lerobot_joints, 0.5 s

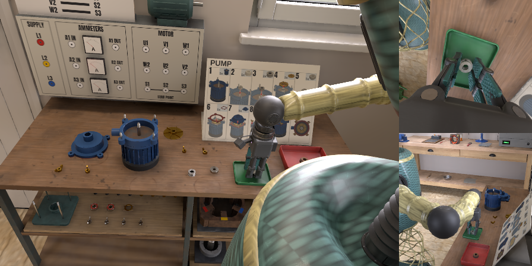R joints 106 59 66 135 88 77 6, 519 -213 27, 0 0 -100, 93 -38 0, 26. Torso joints 556. Base. Camera -17 257 693, 71 -35 -62, -38 -92 7
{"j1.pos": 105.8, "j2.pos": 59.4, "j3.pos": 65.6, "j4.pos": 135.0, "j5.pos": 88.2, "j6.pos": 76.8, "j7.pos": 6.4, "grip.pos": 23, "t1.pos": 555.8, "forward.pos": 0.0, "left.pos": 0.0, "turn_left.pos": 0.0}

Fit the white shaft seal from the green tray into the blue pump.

{"j1.pos": 107.2, "j2.pos": 59.8, "j3.pos": 67.2, "j4.pos": 135.3, "j5.pos": 90.5, "j6.pos": 78.5, "j7.pos": 5.9, "grip.pos": 0, "t1.pos": 555.7, "forward.pos": 0.0, "left.pos": 0.0, "turn_left.pos": 0.0}
